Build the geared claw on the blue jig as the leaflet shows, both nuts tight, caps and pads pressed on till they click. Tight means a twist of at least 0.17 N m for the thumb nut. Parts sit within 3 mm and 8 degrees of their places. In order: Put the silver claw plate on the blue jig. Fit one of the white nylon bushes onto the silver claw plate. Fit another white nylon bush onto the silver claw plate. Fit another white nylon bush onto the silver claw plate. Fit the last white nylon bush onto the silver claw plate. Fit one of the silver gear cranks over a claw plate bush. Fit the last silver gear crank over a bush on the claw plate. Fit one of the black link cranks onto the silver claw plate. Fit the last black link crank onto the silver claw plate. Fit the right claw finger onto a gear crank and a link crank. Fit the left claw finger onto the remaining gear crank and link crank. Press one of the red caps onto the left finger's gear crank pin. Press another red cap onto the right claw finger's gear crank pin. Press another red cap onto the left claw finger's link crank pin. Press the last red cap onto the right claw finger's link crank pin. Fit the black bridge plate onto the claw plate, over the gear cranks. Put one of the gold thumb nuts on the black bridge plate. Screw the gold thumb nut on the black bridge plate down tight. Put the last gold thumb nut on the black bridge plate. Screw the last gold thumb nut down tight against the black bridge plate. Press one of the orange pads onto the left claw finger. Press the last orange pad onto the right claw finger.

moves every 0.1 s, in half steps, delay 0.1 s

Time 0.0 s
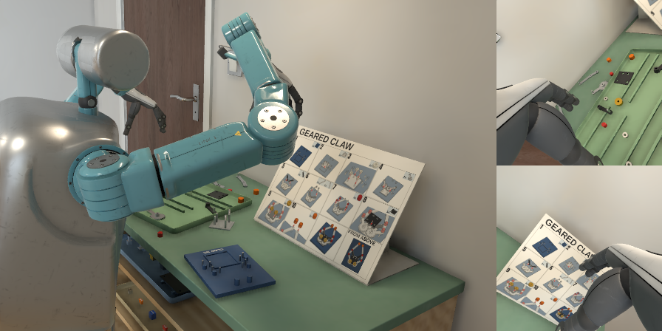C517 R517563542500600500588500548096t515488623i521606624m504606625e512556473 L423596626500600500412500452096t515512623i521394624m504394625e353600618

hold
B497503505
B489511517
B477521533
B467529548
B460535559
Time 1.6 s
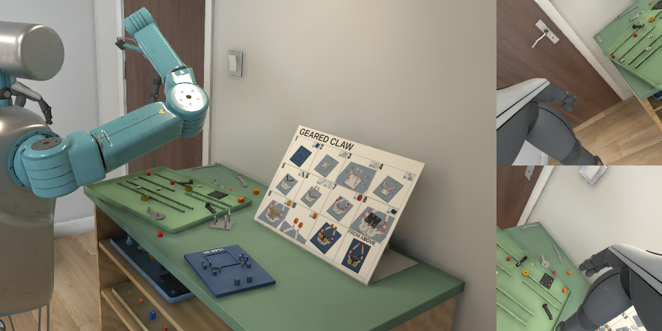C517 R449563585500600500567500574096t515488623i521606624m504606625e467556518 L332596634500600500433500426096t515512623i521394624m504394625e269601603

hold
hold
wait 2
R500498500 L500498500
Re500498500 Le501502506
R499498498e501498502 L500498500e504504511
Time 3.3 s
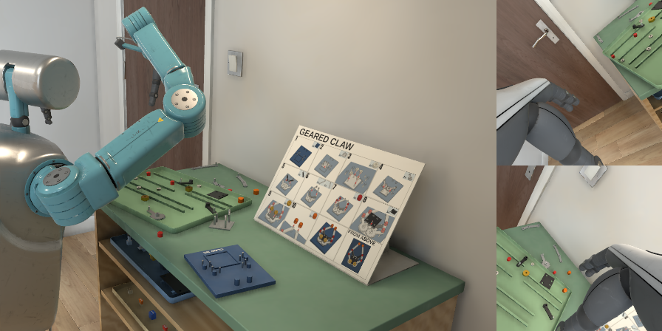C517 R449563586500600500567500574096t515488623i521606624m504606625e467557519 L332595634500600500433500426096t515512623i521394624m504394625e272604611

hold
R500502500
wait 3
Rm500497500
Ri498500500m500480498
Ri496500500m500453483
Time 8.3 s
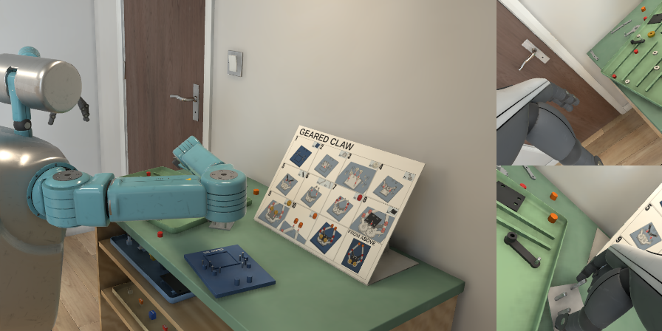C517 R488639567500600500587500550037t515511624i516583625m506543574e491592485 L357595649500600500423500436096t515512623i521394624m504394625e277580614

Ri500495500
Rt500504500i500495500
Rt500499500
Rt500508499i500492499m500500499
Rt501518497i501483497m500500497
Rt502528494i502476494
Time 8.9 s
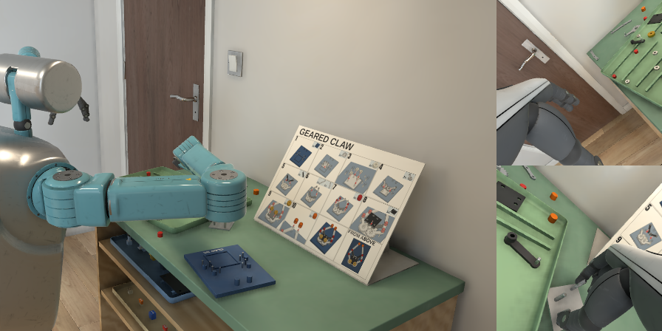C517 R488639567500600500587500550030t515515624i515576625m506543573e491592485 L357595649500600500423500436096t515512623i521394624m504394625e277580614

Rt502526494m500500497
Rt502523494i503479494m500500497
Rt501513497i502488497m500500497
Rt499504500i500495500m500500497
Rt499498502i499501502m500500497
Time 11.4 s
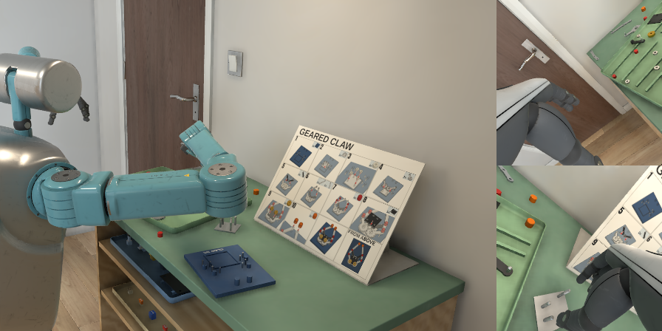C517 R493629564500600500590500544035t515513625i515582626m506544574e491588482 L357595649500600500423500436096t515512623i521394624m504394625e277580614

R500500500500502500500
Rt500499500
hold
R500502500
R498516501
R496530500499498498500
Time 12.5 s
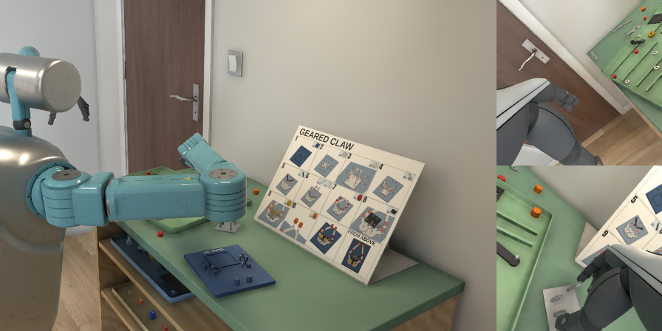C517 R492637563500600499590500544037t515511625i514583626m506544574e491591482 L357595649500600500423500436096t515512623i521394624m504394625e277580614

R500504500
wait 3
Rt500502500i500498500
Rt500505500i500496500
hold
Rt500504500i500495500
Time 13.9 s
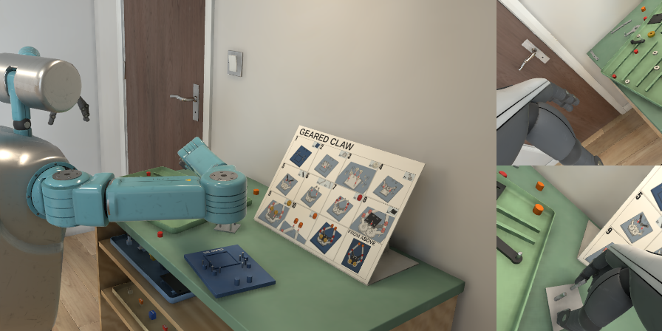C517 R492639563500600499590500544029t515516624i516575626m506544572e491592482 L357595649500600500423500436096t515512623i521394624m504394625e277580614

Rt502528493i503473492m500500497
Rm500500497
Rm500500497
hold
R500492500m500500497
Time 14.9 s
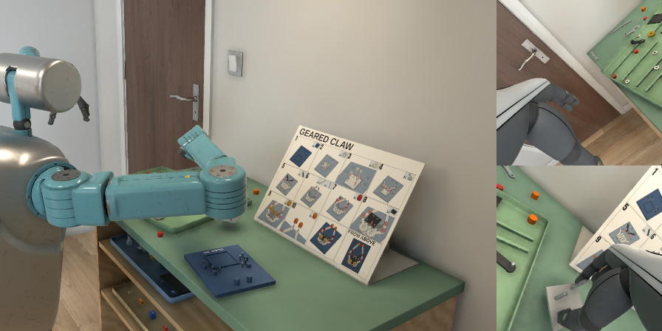C517 R492630563501600499590500544028t515517624i516575626m506544564e491589482 L357595649500600500423500436096t515512623i521394624m504394625e277580614

R500458500e498478501
R500480500e498484501
hold
hold
hold
hold
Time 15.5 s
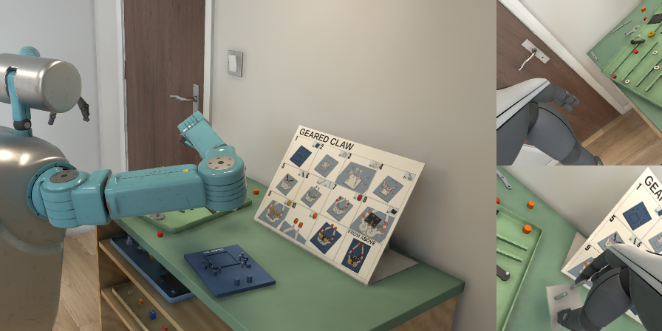C517 R492623563500600499590500544028t515517624i516575626m506545562e490585483 L357595649500600500423500436096t515512623i521394624m504394625e277580614

hold
E493498
E472494
E442487
E408480
E380474
E361470
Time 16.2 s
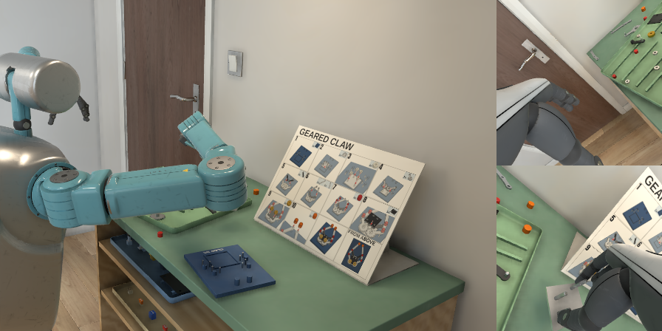C517 R492623563500600499590500544028t515517624i516575626m506545562e490585483 L357595649500600500423500436096t515512623i521394624m504394625e277580614

E354468
E358469
E375473
E402479
E437486
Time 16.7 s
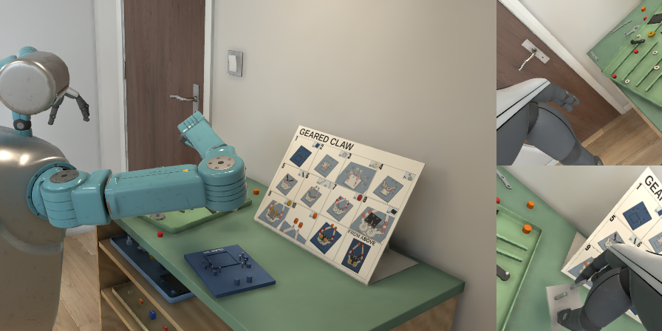C517 R492623563500600499590500544028t515517624i516575626m506545562e490585483 L357595649500600500423500436096t515512623i521394624m504394625e277580614

hold
hold
hold
Rt503528494
hold
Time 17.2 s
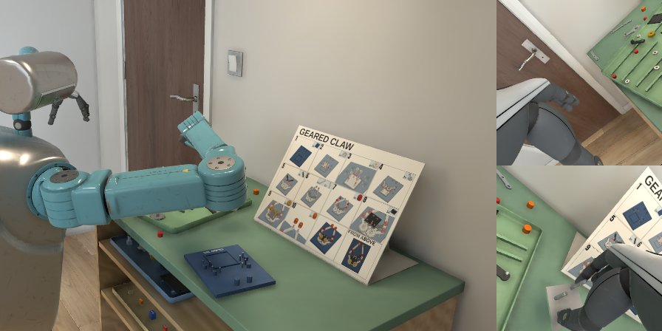C517 R492623563500600499590500544028t515517624i516575626m506545562e490585483 L357595649500600500423500436096t515512623i521394624m504394625e277580614

hold
R500494496502494500500
R499490492502484500500
R500488484500476500500
R499490476500470500500
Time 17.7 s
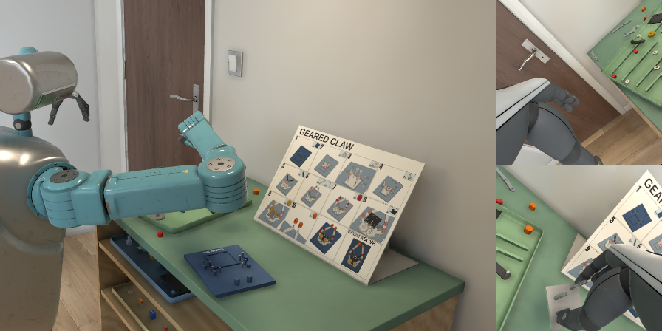C517 R492622563501600500588499548029t516516625i516575625m506545562e490585481 L357595649500600500423500436096t515512623i521394624m504394625e277580614

R499492472500464500500
R499494470500462500500
R498496468500462502500
R500496468500462502500
R500496468500462500500
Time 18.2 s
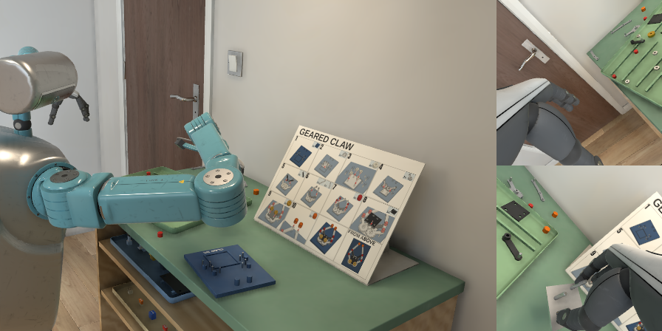C517 R492620556501600500568499573029t516516625i516575625m506545562e490587467 L357595649500600500423500436096t515512623i521394624m504394625e277580614

R498498468500462500500
R498498468500462500500
R500498468502462500500
R500500468500462500500
R500500468500462500500
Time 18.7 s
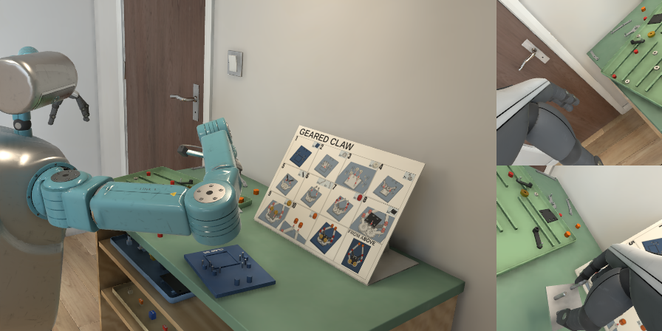C517 R492619547501600501539499592029t516516625i516575625m506545562e487590454 L357595649500600500423500436096t515512623i521394624m504394625e277580614

R498498468500462500500
R498498468500462500500
R500500468500460500500
R500500468500460500500
R500500468500462500500
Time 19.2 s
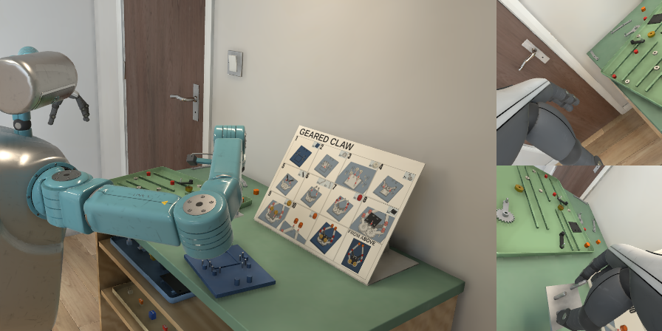C517 R491619539501600502505498600029t516516625i516575625m506545562e484592446 L357595649500600500423500436096t515512623i521394624m504394625e277580614

R498500468500462500500
R498500468500462500500
R498500468500462500500
R500502468498462500500
R500502468498460498500
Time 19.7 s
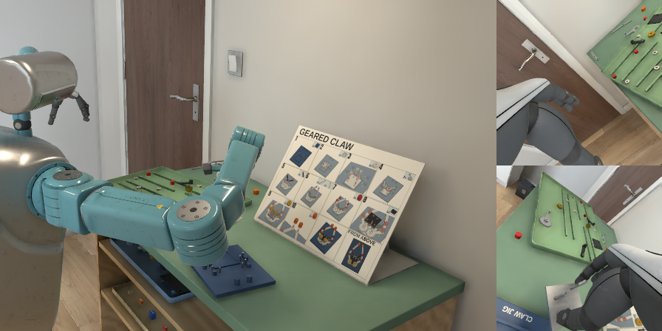C517 R491619530500600502471498596029t516516625i516575625m506545562e482593442 L357595649500600500423500436096t515512623i521394624m504394625e277580614

R499502470500460498500
R499502470500462500500
R500502468500462500500
R500504468500462498500
R498504468500462498500
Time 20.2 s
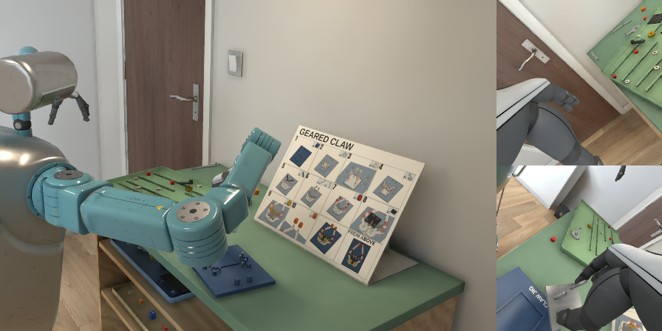C517 R491620522500600503439498579029t516516625i516575625m506545562e482593442 L357595649500600500423500436096t515512623i521394624m504394625e277580614

R499504470500462498500e502496502
R499506470498462500500e502494504
R501508470498462500500
R499512472500462498500
R499518474500464498500
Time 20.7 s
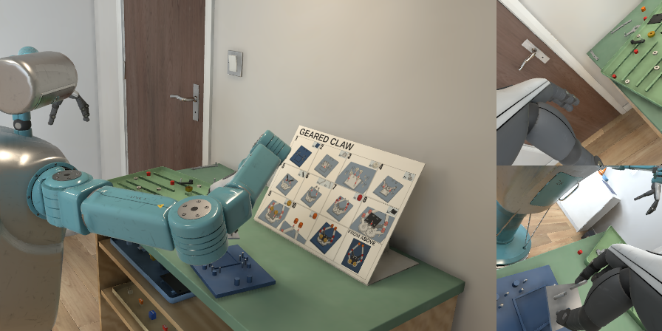C517 R491621514500600503416499554029t516516625i516575625m506545562e482592442 L357595649500600500423500436096t515512623i521394624m504394625e277580614

R500534482500470498500
R499548492498480500500
R500552498498490500500
R500544500
R500526500
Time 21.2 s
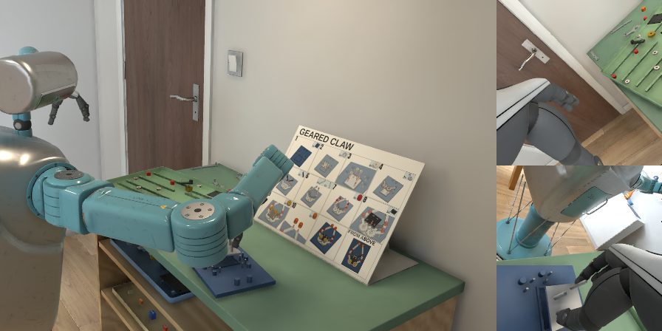C517 R491631510500600503406499534029t516516625i516575625m506545562e483594443 L357595649500600500423500436096t515512623i521394624m504394625e277580614

R500510500
hold
hold
R492500499504500498500
R486500500506498497500
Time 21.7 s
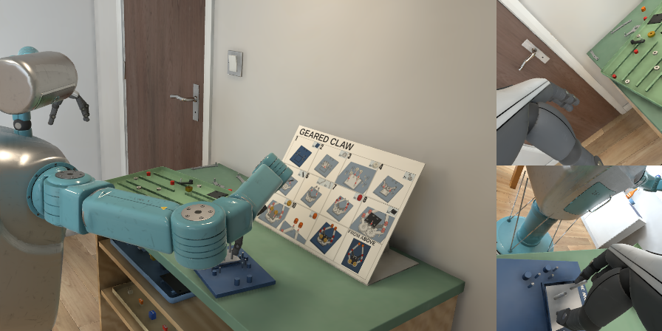C517 R491634510501600503406500533029t516516625i516575625m506545562e482595443 L357595649500600500423500436096t515512623i521394624m504394625e277580614

R490500499506498497500
R496502500
hold
R500500500
hold
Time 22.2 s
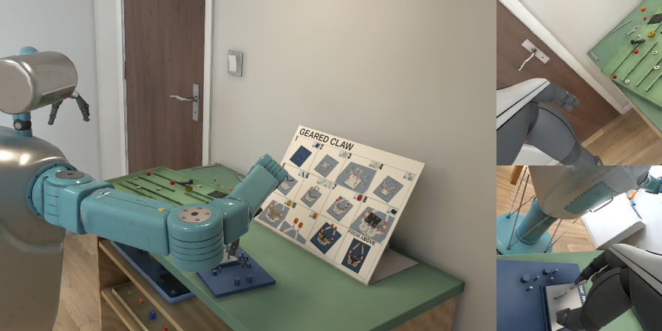C517 R489635510502600506405500533029t516516625i516575625m506545562e481595441 L357595649500600500423500436096t515512623i521394624m504394625e277580614

hold
R500500502498500500500
hold
R502504500
R502506500
R500508500
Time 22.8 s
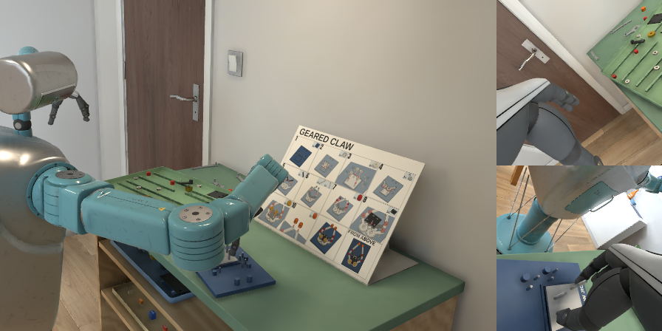C517 R489635510502600505405500533029t516516625i516575625m506545562e481595441 L357595649500600500423500436096t515512623i521394624m504394625e277580614

R498506500
R500506500
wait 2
Rt501522496i502480496
R500500500t500508499i500493499
Rt500499500i500501500
Rt500499500i500501500
Rt500498500i500501500
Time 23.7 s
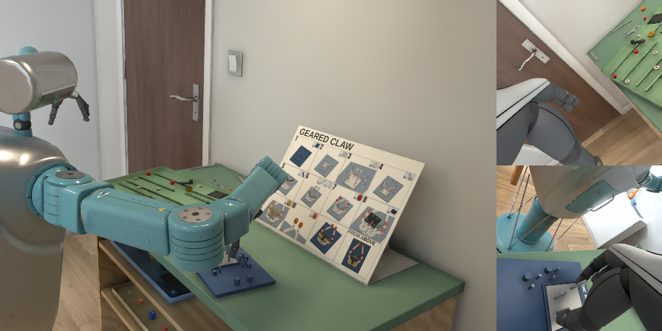C517 R489636510502600505405500533031t516515625i515577626m506545562e481595441 L357595649500600500423500436096t515512623i521394624m504394625e277580614

Rt500498500i500502500
Rt500495500i500505500m500500502
Rt499497500m500499506
Rt499499500i500502500m500498507
Rt499501500m500499507
R500496500m500500506
R500480500t500501500
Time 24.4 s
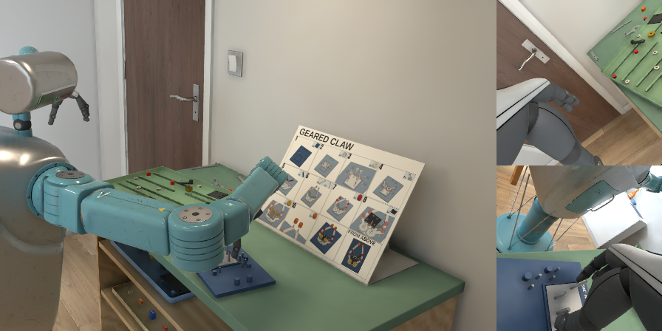C517 R489636510502600505405500533036t516511625i515581626m506543570e481595441 L357595649500600500423500436096t515512623i521394624m504394625e277580614

R500462500
R500454500m500500501
R500460502
R500476502
R500490500
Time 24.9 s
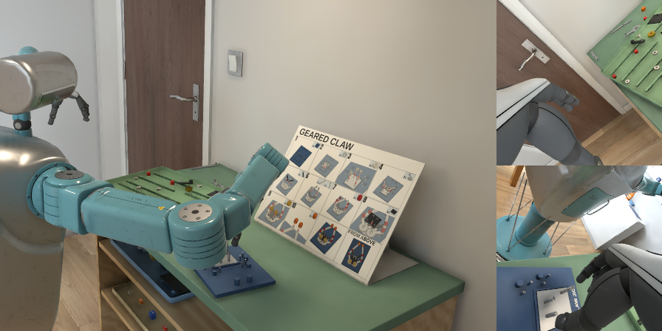C517 R489628510502600505405500533036t515512625i515581626m506543574e482594442 L357595649500600500423500436096t515512623i521394624m504394625e277580614

hold
hold
hold
B501503500
B504512500
B508526500
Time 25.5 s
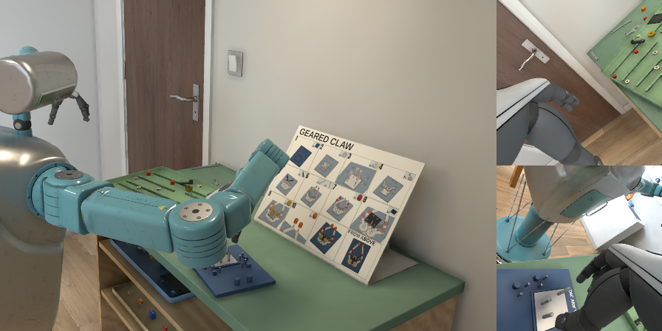C517 R489627510502600505405500533036t515512625i515581626m506543574e482594443 L357595649500600500423500436096t515512623i521394624m504394625e277580615

B512539501
B516549501
B518555501
B518557501
R500500500 B517555501
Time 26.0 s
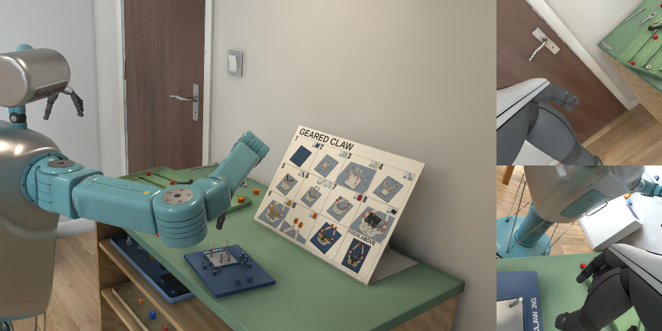C517 R477627530502600505405500532036t515512625i515581626m506543574e471594462 L345595669500600500423500436096t515512623i521394624m504394625e265580634

B515550501
B513542501
B510531501
B506518500
hold
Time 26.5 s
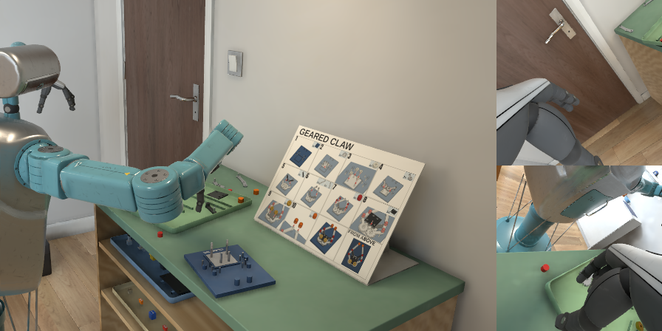C517 R463626554502600505405501532036t515512625i515581626m506543574e457594486 L330595692500600500423500436096t515512623i521394624m504394625e251580656

hold
hold
hold
hold
hold
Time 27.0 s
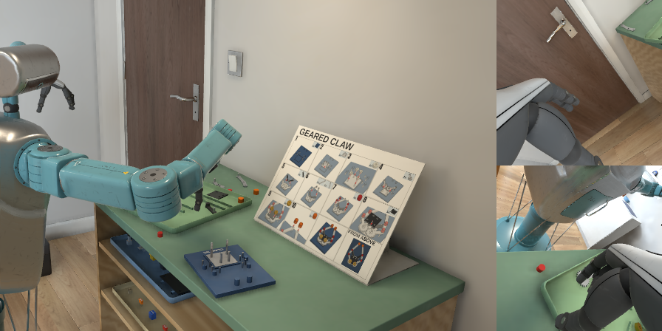C517 R463627555502600505405500532036t515512625i515581626m506543574e457594487 L330595693500600500423500436096t515512623i521394624m504394625e250580657

hold
Rt500499500i500503500
Rt500493501i500510501
Rt500484500i500518500
Rt500479498i500520498
Rt500484497
Ri500506498
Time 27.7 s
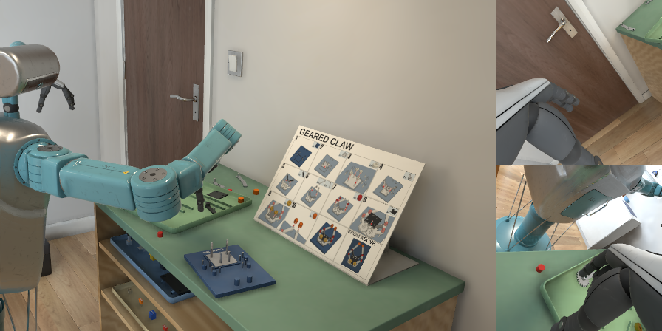C517 R463627555502600505405500532059t515497625i515599626m506543574e456594487 L330595693500600500423500436096t515512623i521394624m504394625e250580658

Rt500496499
hold
hold
hold
R492492515500502500500t500511502i500494501
R479484532500506500500t500516501i500489500
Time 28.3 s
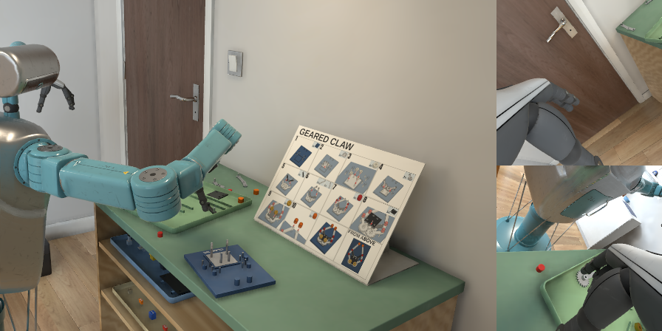C517 R463627555502600505405500532070t515488623i515602625m506543574e456594487 L330595693500600500423500436096t515512623i521394624m504394625e250580658

R468482554498510500500t500516498i500490500
R457488569498512502500t500512493i500494498
R451494582500512502500t500512485i500493490
R447496588500514502500t501510485i501489482
R446498591498514502500t501510489i501490484e519492560
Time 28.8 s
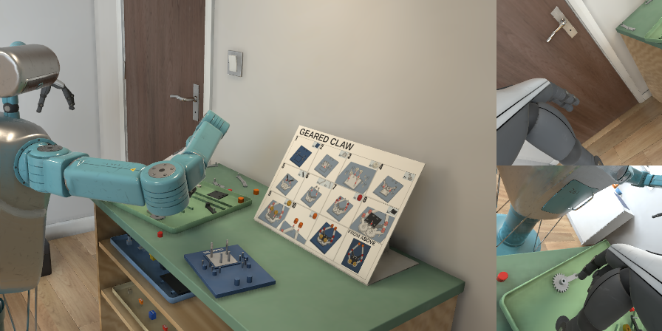C517 R454624569502600504408500540040t516510617i515587623m506543574e460593495 L330595693500600500423500436096t515512623i521394624m504394625e250580658

R444500591498514502500t501511495i501491491
R444500591500514502500t500507498i501490498
R444500591500516502500i501489500
R446500591500516500500t501505500i501495500
R446500591500514500500t500502501i500500499e503486584
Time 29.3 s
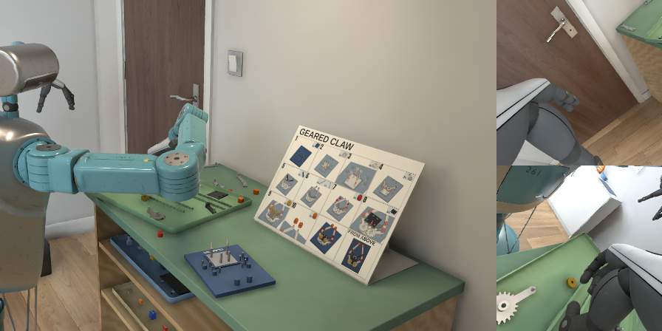C517 R441623591501600502414500550019t517523606i517571608m506543574e465592514 L330595693500600500423500436096t515512623i521394624m504394625e250580657

R446502593500514502500t500502499i501495498m500500499
R446504593500514502500t500498500i500498500m500500501
R446512591500514500500t501502500i500500501
R447520586500514500500t501509497i501493497m500500499e483492582
R456534575500514500500t500501500i500500501m500501500
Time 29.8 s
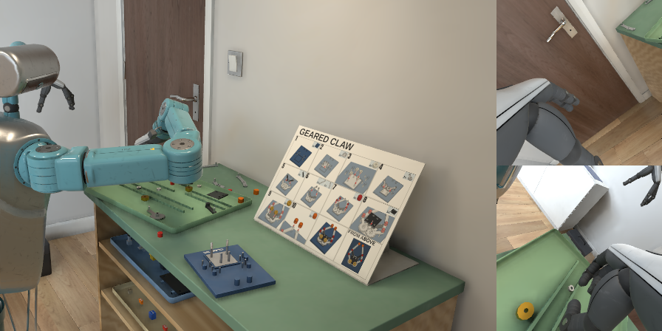C517 R425624617500600500421500562014t517525606i518566607m506543574e464590537 L330595693500600500423500436096t515512623i521394624m504394625e250580658

R468544558500512500500t500502499i500497499m500500499
R481548532500510500500t500498502i499504502m500500501
R493542513t500499501
R498526504502502500500
hold
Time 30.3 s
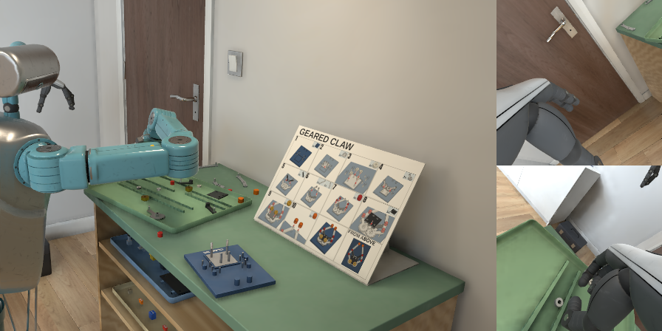C517 R417634629500600499428501569010t517529606i518565608m506543574e461592548 L330595693500600500423500436096t515512623i521394624m504394625e250580658

hold
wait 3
R502500498
hold
hold
hold
